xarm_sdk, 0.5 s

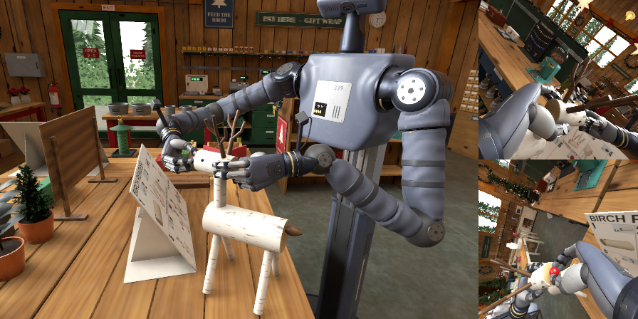R 540 -67 325, -39 92 -1, 81 34 -49, 12, tips 16 33 124, 24 61 125, 8 60 126, -10 43 56, -22 41 51. L 501 19 328, 43 -88 -20, -90 -43 -2, 46, tips 15 -16 124, 24 -77 126, 6 -77 125, -10 -43 56, -22 -42 51. Base. Camera 832 552 562, -54 -77 -33, -82 56 2
right.set_servo_cartesian([539.8, -67.3, 324.9, -90.7, -60.9, 23.5])
right.set_gripper_position(108)
right.move_thumb(16.2, 33.0, 123.5)
right.move_index(23.7, 60.6, 124.7)
right.move_middle(7.6, 59.7, 125.6)
right.move_ring(-10.5, 42.7, 55.8)
right.move_little(-22.1, 41.5, 50.5)
left.set_servo_cartesian([500.6, 18.8, 328.3, -173.1, -78.2, -71.1])
left.set_gripper_position(410)
left.move_thumb(15.1, -15.8, 124.5)
left.move_index(24.1, -76.8, 125.5)
left.move_middle(6.0, -77.5, 125.1)
left.move_ring(-10.1, -43.1, 55.5)
left.move_little(-21.9, -41.7, 51.0)
base.move(0.0, 0.0, 0.0)

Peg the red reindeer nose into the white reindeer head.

right.set_servo_cartesian([540.2, -68.2, 325.6, -90.4, -61.0, 23.2])
right.set_gripper_position(183)
right.move_thumb(15.9, 28.3, 124.0)
right.move_index(24.1, 64.9, 125.2)
right.move_middle(7.7, 62.9, 125.8)
right.move_ring(-10.2, 42.6, 56.0)
right.move_little(-21.7, 41.5, 50.4)
left.set_servo_cartesian([500.2, 19.0, 328.3, -172.9, -78.2, -71.4])
left.set_gripper_position(281)
left.move_thumb(19.1, -59.0, 109.8)
left.move_index(21.3, -53.9, 120.4)
left.move_middle(6.0, -56.7, 118.5)
left.move_ring(-10.4, -42.5, 55.6)
left.move_little(-21.5, -41.7, 51.0)
base.move(0.1, 0.0, 0.0)
